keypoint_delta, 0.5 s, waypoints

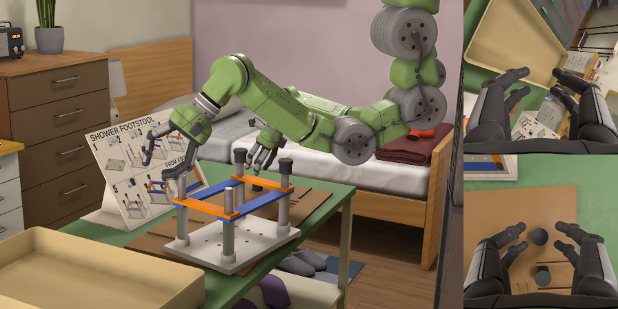R 89 650 2047, -35 92 19, 48 1 88, 46, tips 18 -31 147, 18 31 147, -18 31 147, -18 -31 146. L -155 423 1328, -63 77 -12, -77 -64 -5, 35, tips 18 26 147, 18 -26 147, -18 -26 146, -18 25 146. Base. Camera 741, 0 29 96, 100 -1 0

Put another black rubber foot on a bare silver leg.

R489551501498500499504499506t500500500i500500500m500500500r500500500 Lt500500500i500500500m500500501r500500500 B500500500
